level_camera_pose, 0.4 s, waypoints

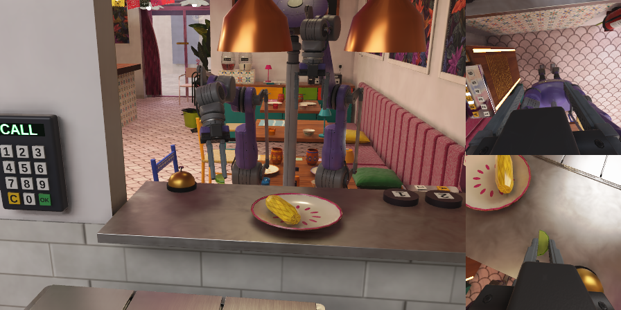R -40 380 1120, 11 85 -52, -98 0 -20, 20. L 254 233 1389, 0 100 0, -99 0 12, 80. Camera 440, 0 28 96, 100 0 0
R490595530511585448402500480020 L563558597500600500401500512080

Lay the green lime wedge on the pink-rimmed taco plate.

R509589520514585448403500474015
